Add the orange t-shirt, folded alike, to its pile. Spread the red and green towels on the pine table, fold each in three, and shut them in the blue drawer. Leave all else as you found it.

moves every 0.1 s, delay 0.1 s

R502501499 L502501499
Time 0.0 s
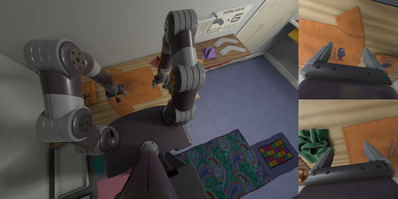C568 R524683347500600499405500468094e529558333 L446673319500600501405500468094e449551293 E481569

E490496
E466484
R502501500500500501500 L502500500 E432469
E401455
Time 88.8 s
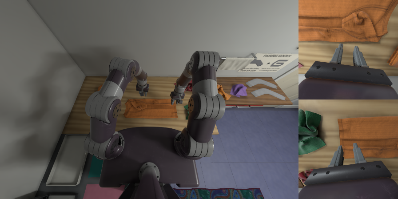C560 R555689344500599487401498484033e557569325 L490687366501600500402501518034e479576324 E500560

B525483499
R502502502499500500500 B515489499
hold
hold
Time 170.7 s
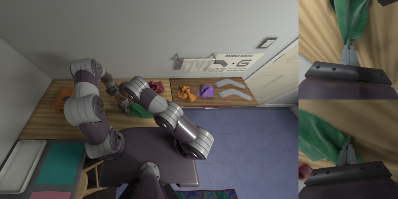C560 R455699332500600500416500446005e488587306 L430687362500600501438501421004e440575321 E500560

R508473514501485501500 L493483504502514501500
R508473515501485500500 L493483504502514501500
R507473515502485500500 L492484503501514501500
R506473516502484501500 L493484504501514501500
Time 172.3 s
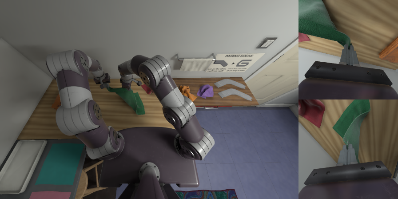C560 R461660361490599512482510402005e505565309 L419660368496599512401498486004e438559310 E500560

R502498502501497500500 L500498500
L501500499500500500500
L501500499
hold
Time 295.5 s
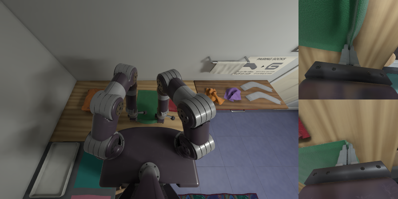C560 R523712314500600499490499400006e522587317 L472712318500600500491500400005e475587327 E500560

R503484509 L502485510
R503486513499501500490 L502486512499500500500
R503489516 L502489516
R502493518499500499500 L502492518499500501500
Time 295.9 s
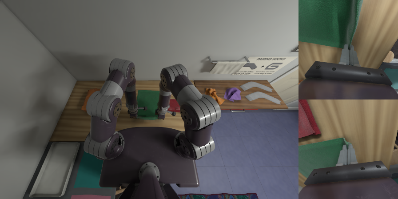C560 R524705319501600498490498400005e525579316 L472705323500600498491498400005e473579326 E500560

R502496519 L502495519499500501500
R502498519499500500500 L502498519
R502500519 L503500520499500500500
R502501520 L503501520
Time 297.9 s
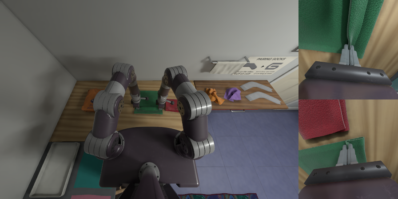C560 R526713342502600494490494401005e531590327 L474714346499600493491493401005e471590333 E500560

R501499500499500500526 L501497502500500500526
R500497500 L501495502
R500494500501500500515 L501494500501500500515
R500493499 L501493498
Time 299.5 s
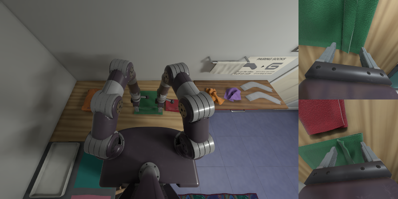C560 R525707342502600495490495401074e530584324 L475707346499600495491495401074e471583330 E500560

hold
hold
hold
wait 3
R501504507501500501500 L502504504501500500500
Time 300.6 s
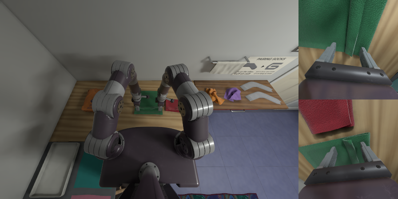C560 R525710347500600498490498400074e531586326 L477710349500600498491498400074e472585331 E500560

R501511503 L500511501
R501510502 L500510501
R501509503 L501508503
R501505506 L501505506
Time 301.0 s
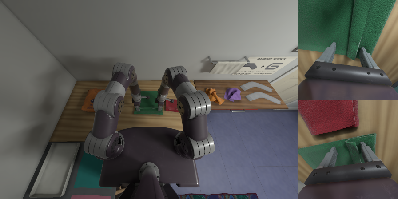C560 R525714349500600499490499400074e531591327 L477714351500600499491499400074e472589332 E500560

R501501508 L502501510
R501497508 L502497509
R501495508 L501494507
R502494509 L501494509
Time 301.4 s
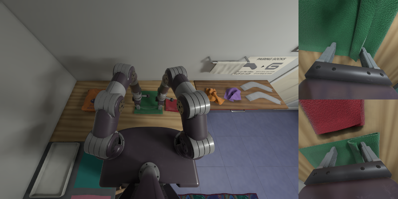C560 R525714352500600499490499400074e532592328 L477713355500600500491500400074e472591333 E500560

R502495511 L501496512
R502499515 L502499516
R503503519 L502502519
R503505520 L502505521
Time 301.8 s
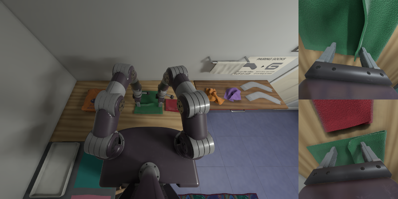C560 R526712359500600499490499400074e533592329 L478712361500600499491500400074e471591334 E500560

R503506520 L502506522
R503504519 L502505520
R503502518501500500493 L502503519501500500493
R502498518 L501499518
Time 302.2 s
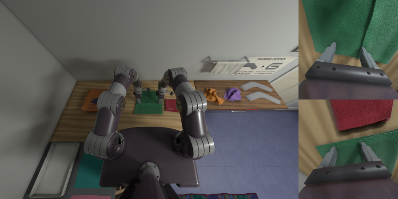C560 R527714368500600499490499400074e534597332 L478714370500600499491499400074e470597335 E500560

R502495519501500500493 L499495519501500500487
R502493518 L498493519
R502492517500500500492 L498492519500500500492
R503493515 L499493518
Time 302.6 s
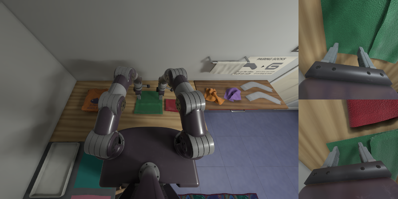C560 R528712376500600500490500400052e535599334 L478712379500600500491500400052e469599337 E500560

R504495513500500500492 L499495517500500500492
R505496512 L500496516
R505498510 L500497513
R503499506 L500498507
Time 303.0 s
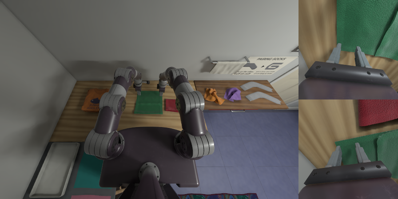C560 R530709382500600499490499400044e537601335 L477709387500600499491499400044e468603338 E500560

L500500502
hold
hold
R500507501500499500500 L500506499
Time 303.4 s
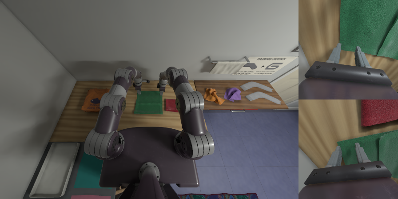C560 R530709383500600500490500400044e537602335 L477709388500600500491500400044e468604338 E500560

R500513502500498500500 L498512500500498500500
R500513503501497500500 L498514501
R501511502 L499512500501498500500
R501510500500499500500 L499509499
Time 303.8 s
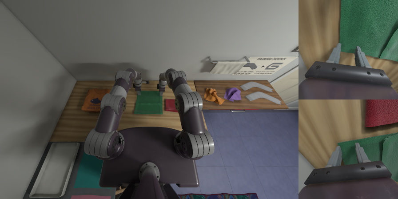C560 R530714385500600500494500400044e537606336 L477713389500600499493499400044e467609338 E500560

R500508499 L500508499
R500507499 L501506499
R500506499 L500505499
L500504499
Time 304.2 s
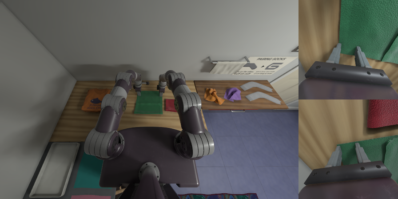C560 R530717385500600500494500400044e537610337 L476716389500600500494500400044e467611339 E500560

hold
hold
R501504498500500501494 L500504498499500501494
R501504497500500501490 L500504497500500501490
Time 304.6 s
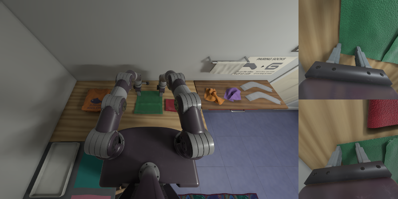C560 R530717385500600500494500400044e537611337 L476716389500600500494500400044e467612339 E500560

R501504497500500500500 L500503496500500500490
R500504496500500500492 L500504496499500500492
L500504496
R501504496500500500494 L500503496500500500494
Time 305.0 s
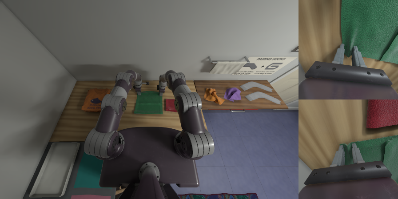C560 R530717385500600500494500400026e537610337 L476716389500600500494500400027e467612339 E500560

R501504495 L500504495
R501504495500500500494 L500504495500500500493
R501504495 L501503495
R500504496499500500495 L501504495499500500495
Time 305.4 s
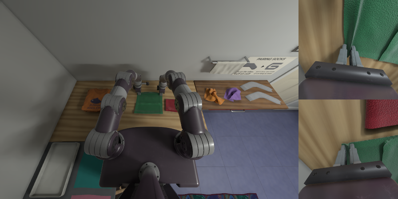C560 R530717384500600501494501400015e537609337 L476716388500600501494501400014e467610339 E500560

R500504495 L500504495
R501504495500500500497 L500504495
hold
hold
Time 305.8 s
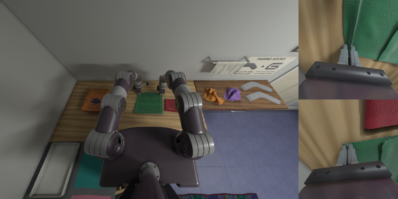C560 R530717383500600501494501400007e537608336 L476716387500600500494500400009e467610339 E500560

hold
L500504497499500501495
L500504496499500501495
R500504496 L500503496500500500500
hold
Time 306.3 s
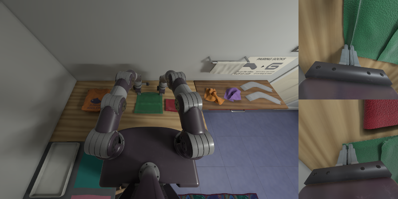C560 R530717383500600501494501400007e537608336 L476716387500600500494500400005e468609339 E500560

hold
R501504497
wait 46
R500493495 L500492495
R500482492 L500481492
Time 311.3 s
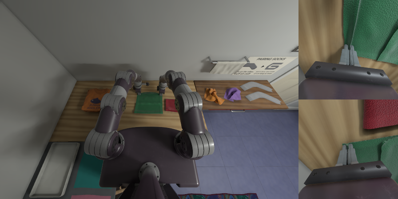C560 R530717383500600501494501400007e537608336 L476716387500600501494501400005e467609339 E500560

R500478491 L500476491
R500479489 L499477488
R499481487 L499480485
R499483484 L499482482
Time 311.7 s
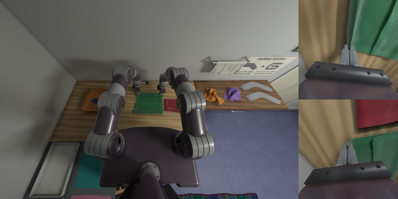C560 R530708379500600500494500400006e537598334 L476707383500600501494501400005e467597337 E500560

R499487480 L500485480
R499490479 L500489477
R499494477 L499493475
R500497476 L499497474
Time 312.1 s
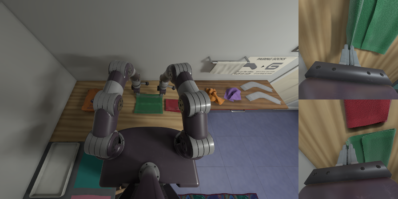C560 R529702371500600501494501400006e536588330 L475700374500600501494501400005e467587333 E500560

R500499476 L499499474
R499501477 L499501474
R499504477 L499504474
R499507478 L499508476
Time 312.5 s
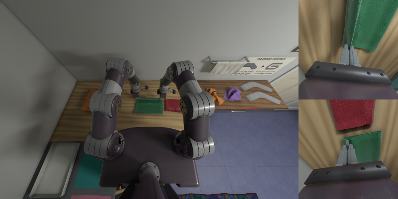C560 R528701361500600500494500400006e535583327 L475699363500600500494500400005e468581330 E500560

R499511480 L500512478
R499515482 L500515481
R500516486 L499517485
R500518488 L499519488
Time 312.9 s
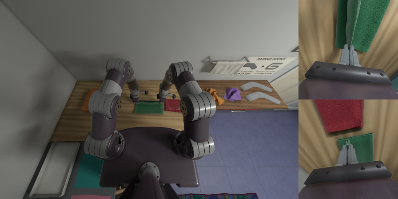C560 R528705353500600500494500400006e534583326 L474703354500600500494500400005e469581330 E500560

R499519491 L500521491
R499519494 L500521493
R500512496 L500513496
R500505499
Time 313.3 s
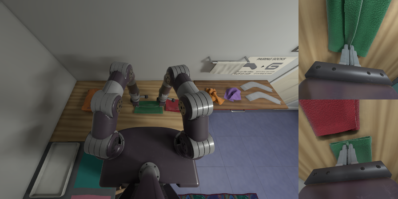C560 R527713348500600500494500400006e533589327 L474712350500600500494500400005e469588332 E500560

hold
hold
R501499499500500500510 L500500499500500500511
R501497498500500500525 L500497498500500500526
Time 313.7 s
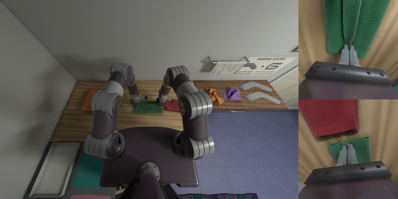C560 R527714348500600500494500400006e533590327 L474713350500600500494500400005e470589332 E500560

R500496498 L500495497
R500494498500500500514 L501494498500500500515
R500493498 L501494499
R499493499500500500514 L501493499500500500514
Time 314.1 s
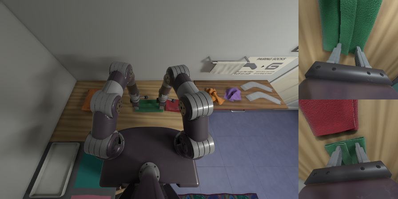C560 R527711348500600500494500400046e533588326 L473711349500600500494500400046e469587331 E500560

R499493500 L502493499
R499493500500500500514 L502493499500500500514
R499493500 L502493500
R499494500 L502493501
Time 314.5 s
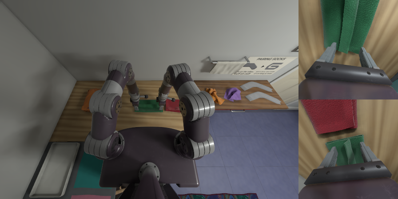C560 R527708348500600500494500400074e532585325 L474708349500600500494500400074e469584330 E500560

R499497500 L501496501
hold
hold
R501501499
